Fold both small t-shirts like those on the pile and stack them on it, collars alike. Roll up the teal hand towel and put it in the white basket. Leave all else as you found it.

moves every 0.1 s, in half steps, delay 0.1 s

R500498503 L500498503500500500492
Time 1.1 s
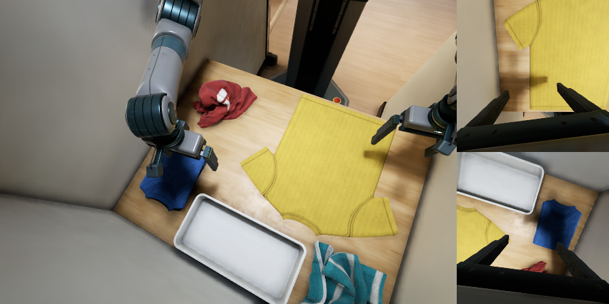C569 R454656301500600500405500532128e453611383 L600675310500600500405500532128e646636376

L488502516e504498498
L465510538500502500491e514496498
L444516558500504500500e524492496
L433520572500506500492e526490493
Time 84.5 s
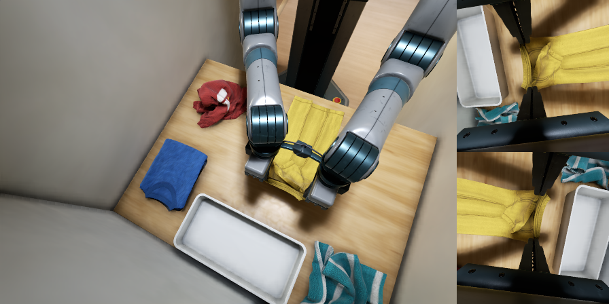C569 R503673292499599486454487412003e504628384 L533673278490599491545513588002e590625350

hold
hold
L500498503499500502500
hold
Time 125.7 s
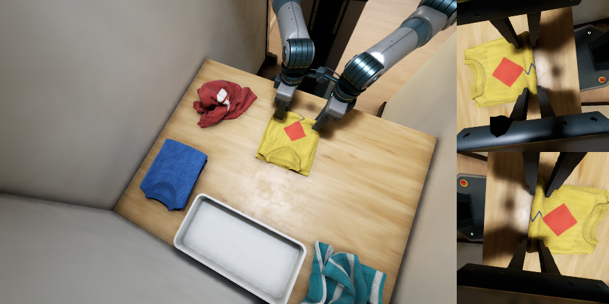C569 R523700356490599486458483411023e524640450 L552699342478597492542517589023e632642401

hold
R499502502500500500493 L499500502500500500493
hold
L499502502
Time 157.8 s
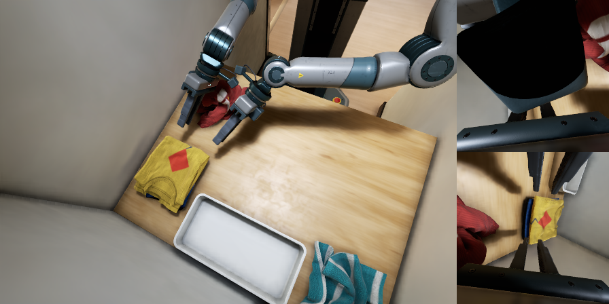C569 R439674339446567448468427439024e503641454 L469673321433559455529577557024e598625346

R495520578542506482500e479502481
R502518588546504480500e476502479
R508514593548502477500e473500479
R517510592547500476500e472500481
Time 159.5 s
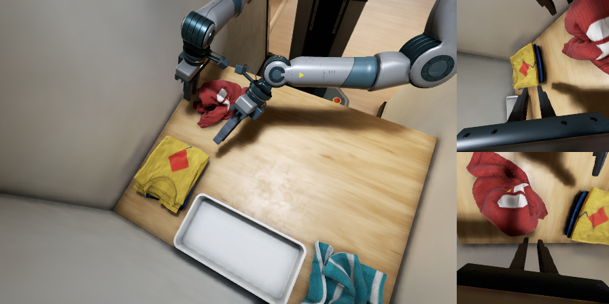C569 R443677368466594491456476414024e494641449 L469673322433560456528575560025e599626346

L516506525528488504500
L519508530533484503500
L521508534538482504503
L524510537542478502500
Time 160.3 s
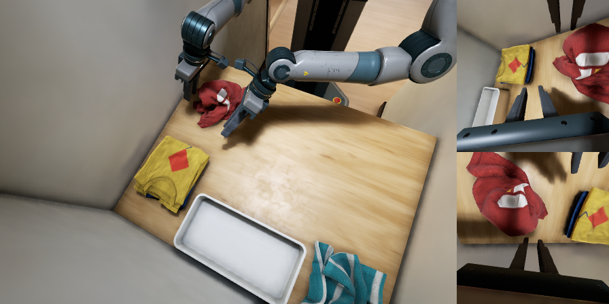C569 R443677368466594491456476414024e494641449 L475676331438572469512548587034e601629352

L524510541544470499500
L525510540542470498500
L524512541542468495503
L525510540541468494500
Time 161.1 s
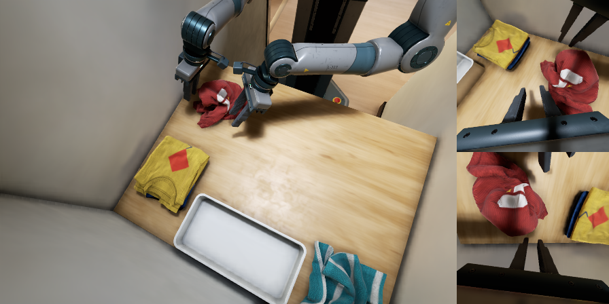C569 R443677368466594491456476414024e494641449 L481680343449585486481505598041e599634363

L524510541537464488500
R502498501 L523510538535464487500
L523510538533464487503
L523510536530466488500
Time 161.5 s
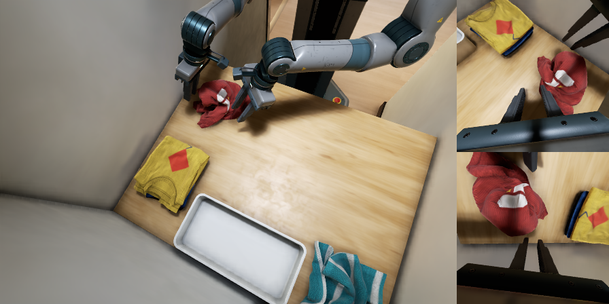C569 R443677367466594491456476414024e494641449 L484682349456590494463488592044e596635369

L521510532527468488500
L517508526523474490500
L513506523520478490500
L512504517513484493500
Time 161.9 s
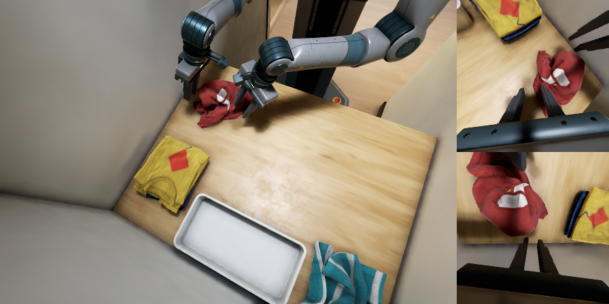C569 R442677368466594491456476414024e494641449 L487683354462593500447478582044e594636375

L510502513509488495500
L507500508505492497500
hold
hold
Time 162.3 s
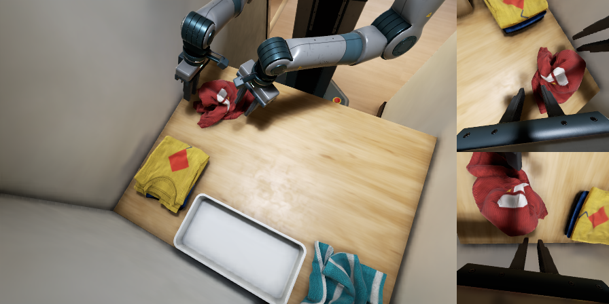C569 R442678368466594491456476414024e494641449 L488684356465594503441475577044e592637377

hold
R503502502501500498500 L502500501
R503506502502500497503 L500504503500500497500
R502514504505500497500 L499510504e492496491
R502520504508500496504 L496516505499500494497e489494481
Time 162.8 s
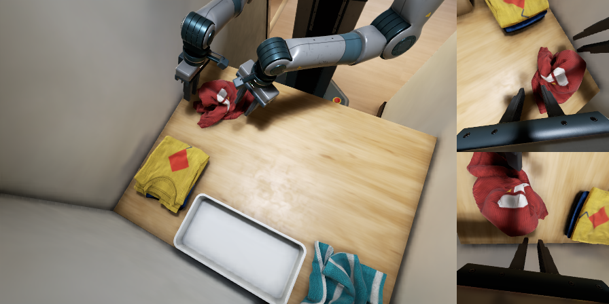C569 R443678368467594491456476413027e494641449 L488684356465594503441475577044e592636377

R501530506511500496500 L495522506499500492500e486490476
R503534505512500494500 L495524506500500490500e484488472
R503526505 L496518505e490486464
R502514504505500497500 Le497486455
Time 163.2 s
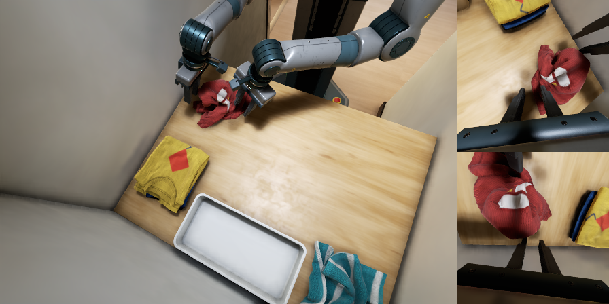C569 R442681368468595495455481413031e493642447 L487687357468595503440478577041e590635375

R503504502503500500503 Le506486447
R503510502504500498500 L500506503500500497500e500486454
R502522504508500496504 L498516506499500494497e488488473
R502536504512500494500 L495526506499498492500e476488489
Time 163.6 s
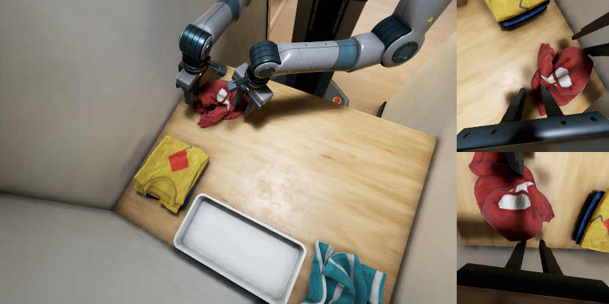C569 R443684369470595499455485412034e493642446 L487689357471596503439479577041e590633368

R501542506513500493500 L492530507500498490500e470490499
R502546507513500493500 L492530507500498490500e467490500
R502544507513500493503 L494530508500500490500e471488495
R503538505 L497528508501500493500e476488489
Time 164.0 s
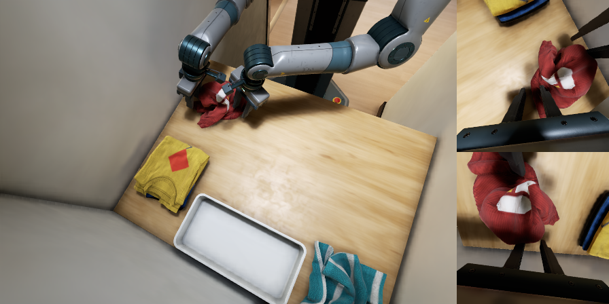C569 R442690369473596505455492411038e492642443 L485693358476597503438482576038e586632367

R503532505508500496500 L496524505499500494500e481486482
R502528504 L499520502e488488480
R503524502 L500516500e492490478
R502520501 L502512501e496492482
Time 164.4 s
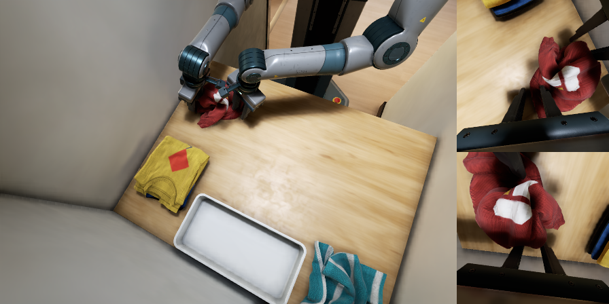C569 R443696370476597510454498411041e491642441 L484697358480598503437485576038e583630365

R503516502 L503510502
R502512501 L502508501
R502508501
R502506501 L502504501
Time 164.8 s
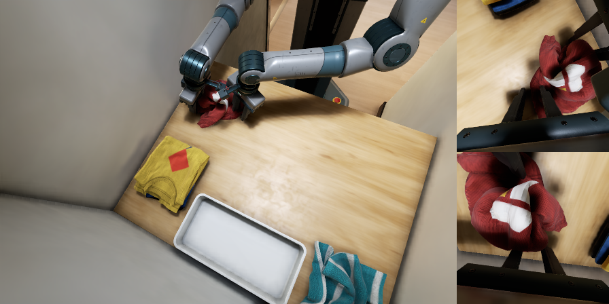C569 R443699370476597510454498411041e491642441 L484699358480598502437485576038e583629363

hold
hold
R502502501500500500494 L502500501500500500493
hold
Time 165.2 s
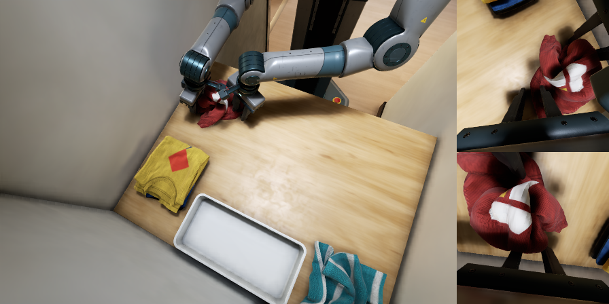C569 R443700370476597510454498411038e491642441 L484700358480598502437485576038e583629363

hold
hold
R502502501500500500494 L502500501500500500495
hold
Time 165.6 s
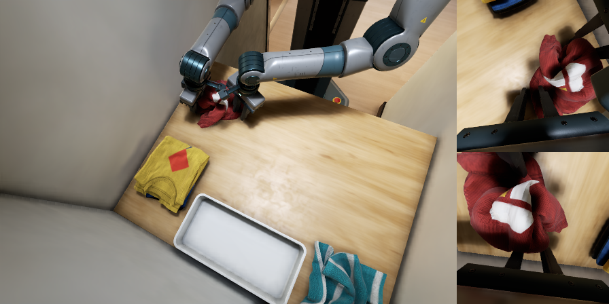C569 R443700370476597511454499411030e491642441 L484700358480598502437485576026e583629363

hold
R502502501499500502494 L503500500500500500494
hold
hold
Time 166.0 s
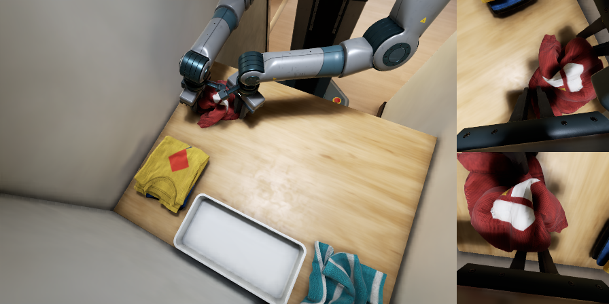C569 R443700370476597511454499411024e491642441 L484700358480598502437485576020e582629363

hold
R503502500500500500493 L502500501500500500495
hold
R503502500500500500494 L502500501500500500495
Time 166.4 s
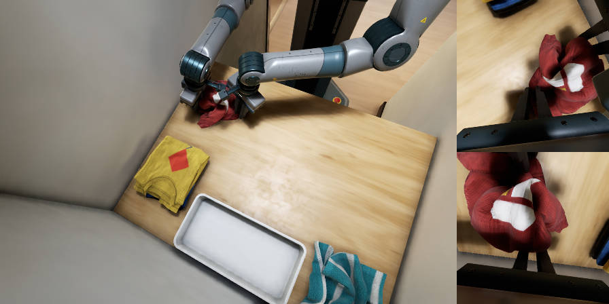C569 R443700370476597511454499411017e491642441 L484700358480598503437485576015e583629363

hold
R502502501497500500496 L502500501500500500497
hold
L502500501500500500495
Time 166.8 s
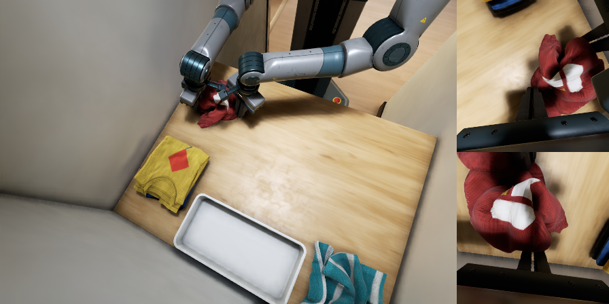C569 R443700370476597511455499411006e491642441 L484701358480598503437485576005e582629363

hold
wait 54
R503498500 L504496498499502502500
R505492497499500502500 L508492493496504502500
R511482493493502502500 L514482488495510503500
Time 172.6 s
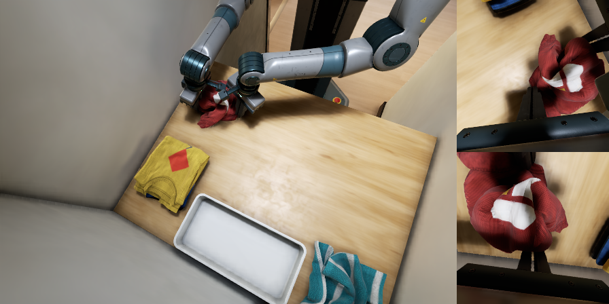C569 R443700370476597510455498411006e491642441 L484700358480598503437485576002e583629363

R516472490489502504500 L519472482492516504500
R520460488485502506500 L526460477488522506500
R525452484482500506500 L529452472485526506500
R528444481481500508500 L533444467482528506500
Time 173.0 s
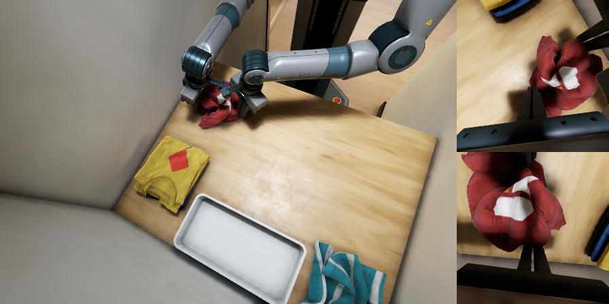C569 R444697368475597506454494412006e493642443 L487697356478598500443487581002e586629360

R530442478479500507500e532502515 L537442463479530507500
R533438475479500507500e534502512 L539438460479530507500
R534436473478498506500e533502510 L540438458479532507500
R534436473478498506500 L542436456478530506500
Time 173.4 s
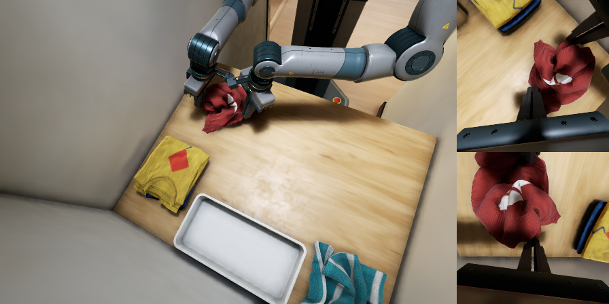C569 R448689365472596496454483413006e497642446 L492689351474596494456494589002e594628353

R533438475479498507500 L542438456479528504500
R533440470481498505500 L541438454478526503500
R532440466481496505500 L542438449476524502500
R532436459479496504500 L546434442474524500500
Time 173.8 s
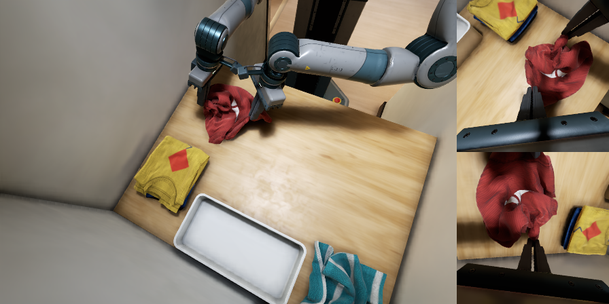C569 R453679361469594485456472415006e502642447 L498679344470595488470503595002e602625345

R535432452478494503500 L549430434473526499500
R539428447478494503500 L552424427470526497500
R539430444479494501500e519502469 L555426424471524495500e545448429
R529446457484496500500e517500472 L543444442478518496500
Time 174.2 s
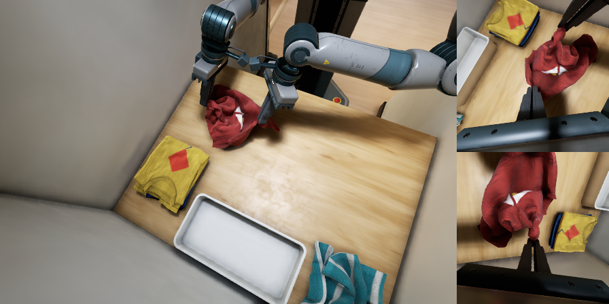C569 R458670354468591474459462417006e504642446 L504669334468592479483517597002e609620336

Re512500481 L526466467487510497500
R507486491
L502494497
hold
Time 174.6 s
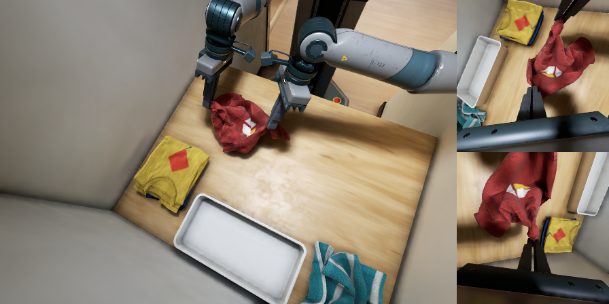C569 R462663349468589468460456419006e506642442 L510663327468591473490526596002e613615329

hold
L502498501
hold
hold
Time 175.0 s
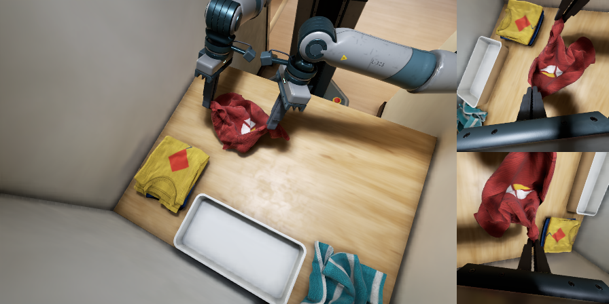C569 R462663348468589467460456419006e506642442 L510662327468590472491526596002e613615329

R500500503
hold
hold
hold
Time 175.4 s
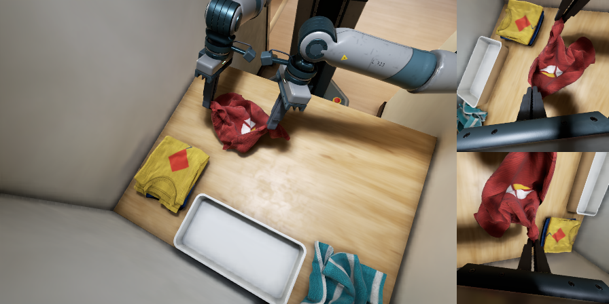C569 R462663348468589467460456419006e506642442 L510662327468590472491526596002e613615329

hold
R502498501
Le499512512
Le499534540
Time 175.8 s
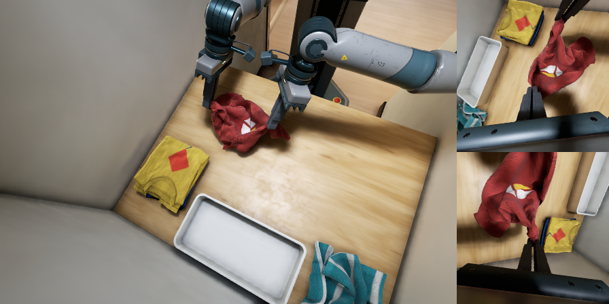C569 R462663349468589467460456419006e506642443 L510662327468590472491526596002e613615329

Le497556569
Le493568591
L502498501497500500500e488570603
Le483568609
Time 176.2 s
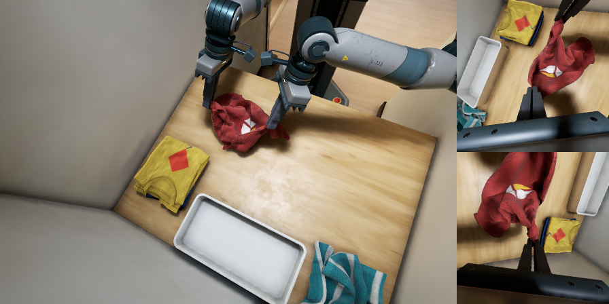C569 R462663348468589467460456419006e506642442 L510662327468591473491526596002e613621337

Le475562613
Le470556616
Le464550617
Le458542619
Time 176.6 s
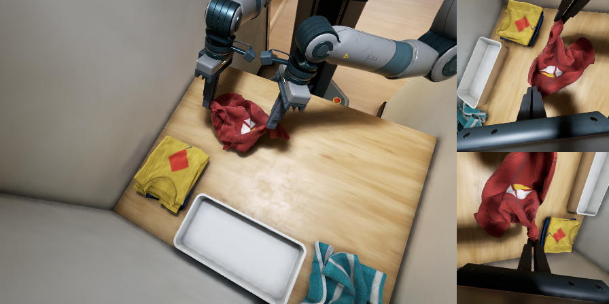C569 R462663348468589467460456419006e506642442 L509662327467590472491526596002e610631354

Le450536619
Le445528619
Le444520611
hold
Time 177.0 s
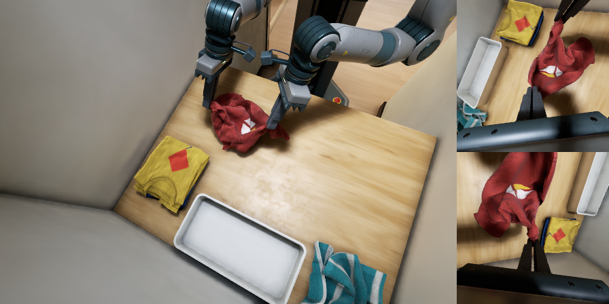C569 R462663349468589467460456419006e506642442 L510662327467590472491526596002e604637372

Le474504546
hold
hold
hold
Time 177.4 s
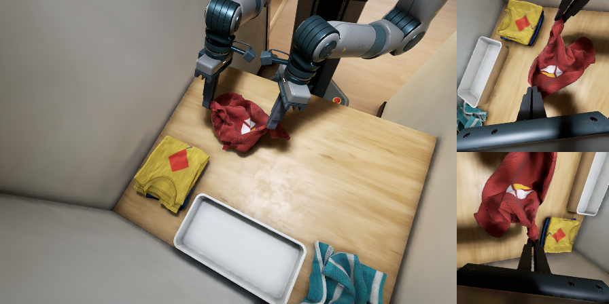C569 R462663349468589467460456419006e506642442 L510662327468590472491527596002e599639382

R502498501
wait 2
R502494497497498500500 L504494495498502499500
R503488490494498501500 L505488487494504498500
R506480479492498501500 L507478472490508497500
